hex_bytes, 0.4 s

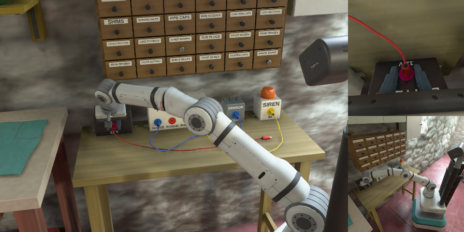R -265 645 1243, -8 87 48, -99 -1 -14, 32. Base. Camera 694, -1 44 90, 100 3 0

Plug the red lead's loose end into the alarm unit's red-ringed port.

8BE7126A2854808888B4B800800800
